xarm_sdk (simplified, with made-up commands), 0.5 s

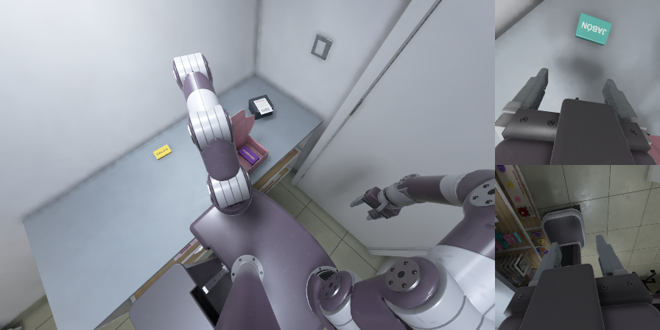R 397 -182 139, -10 0 -100, -1 -100 0, 60. L 317 662 112, 25 21 -94, 69 -73 2, 94. Base. Camera -14 46 798, 32 31 -89, 70 -71 0
right.set_servo_cartesian([396.8, -181.9, 138.9, -179.9, 5.6, -0.5])
right.set_gripper_position(543)
left.set_servo_cartesian([316.8, 662.2, 112.2, 178.8, -19.3, 43.8])
left.set_gripper_position(848)
base.move(0.0, 0.0, 0.0)

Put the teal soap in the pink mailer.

right.set_servo_cartesian([397.1, -181.8, 138.7, -179.8, 5.6, -0.5])
left.set_servo_cartesian([405.6, 709.7, 92.6, 179.6, -23.9, 37.5])
left.set_gripper_position(850)
